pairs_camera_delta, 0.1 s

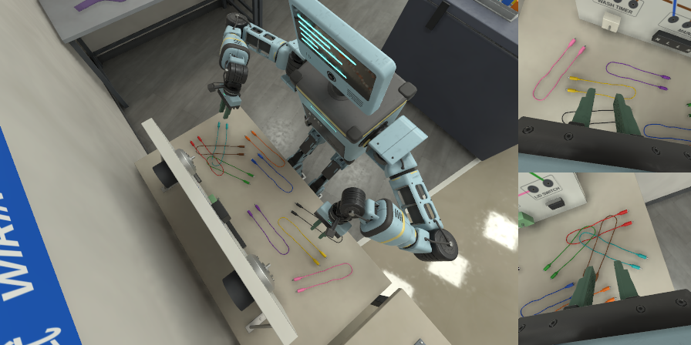R -158 -266 1057, -35 54 77, -51 -80 32, 30. L 214 214 858, -32 59 74, -65 -70 29, 30. Base. Camera 1133, -1 -37 -93

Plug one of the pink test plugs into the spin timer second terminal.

R: position x=+0 y=+0 z=+0 rotation rx=+0.0 ry=-0.1 rz=-0.1 | L: position x=-1 y=+1 z=+0 rotation rx=+0.0 ry=-0.1 rz=+0.1 | base forward=+0 left=+0 turn_left=+0.0
